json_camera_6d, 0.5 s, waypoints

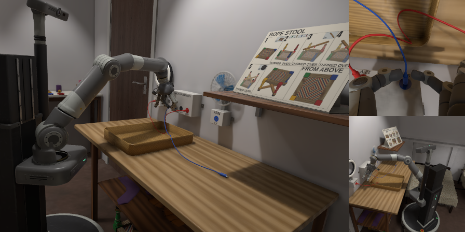R -27 -53 1518, 22 90 38, -62 -17 77, 17, tips 0 -21 158, 30 121 160, 0 19 160, -30 120 161. Base. Camera 439, 8 -97 -22
{"arm": {"position": [-0.027, -0.053, 1.518], "rotation": [-0.751, 0.403, -0.522, -0.622, -0.167, 0.765], "gripper": 0.017, "thumb": [0.000, -0.021, 0.158], "index": [0.030, 0.121, 0.160], "middle": [0.000, 0.019, 0.160], "ring": [-0.030, 0.120, 0.161]}, "base": [0.000, 0.000, 0.000]}

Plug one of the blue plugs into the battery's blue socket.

{"arm": {"position": [-0.026, -0.053, 1.518], "rotation": [-0.752, 0.403, -0.522, -0.621, -0.167, 0.766], "gripper": 0.006, "thumb": [0.000, -0.016, 0.158], "index": [0.030, 0.125, 0.157], "middle": [0.000, 0.014, 0.160], "ring": [-0.030, 0.126, 0.156]}, "base": [0.000, 0.000, 0.000]}
